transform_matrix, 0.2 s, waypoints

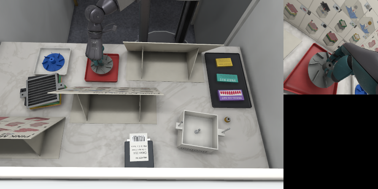R 486 -434 74, -6 0 -100, 99 -15 -6, 17, tips 15 30 122, 23 62 123, 6 63 123, -8 29 64, -17 31 56. Base. Camera 1032 -267 902, -40 4 -92, 3 100 3
matrix: 0.152 0.986 -0.061 0.486 0.988 -0.153 -0.001 -0.434 -0.010 -0.060 -0.998 0.074; gripper: 0.017; thumb: 0.015 0.030 0.122; index: 0.023 0.062 0.123; middle: 0.006 0.063 0.123; ring: -0.008 0.029 0.064; little: -0.017 0.031 0.056
base: 0.000 0.000 0.000

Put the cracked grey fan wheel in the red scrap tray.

matrix: 0.154 0.986 -0.064 0.485 0.988 -0.154 -0.005 -0.434 -0.015 -0.062 -0.998 0.064; gripper: 0.002; thumb: 0.017 0.052 0.114; index: 0.021 0.052 0.120; middle: 0.005 0.051 0.118; ring: -0.009 0.029 0.063; little: -0.017 0.031 0.057
